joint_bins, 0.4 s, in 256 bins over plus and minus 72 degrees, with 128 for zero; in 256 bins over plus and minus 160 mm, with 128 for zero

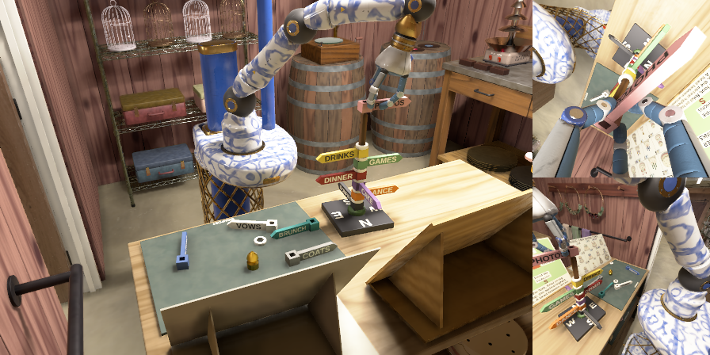R joints -37 37 -5 49 -5 111 34, 468 254 371, -16 -25 -95, 99 -6 -15, 24, tips 0 -16 150, 13 9 147, -26 13 146. Torso joints 589. Base. Camera 1335 -412 731, -82 32 -48, 38 92 -4

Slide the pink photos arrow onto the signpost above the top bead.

128 127 128 137 128 120 129 17 128 128 128 128 128 128 128 128 128 128 128 128 128
